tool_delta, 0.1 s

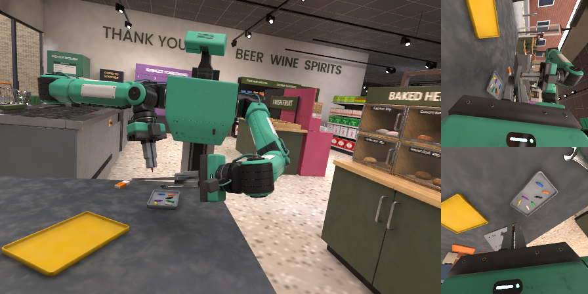R -184 211 739, 26 93 -27, 60 6 80, 4. L -80 211 632, -87 25 43, -12 -94 31, 6. Camera 343, 2 18 98, 99 -11 0

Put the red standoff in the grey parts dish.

R521536516492495493496 L500501500499500500494
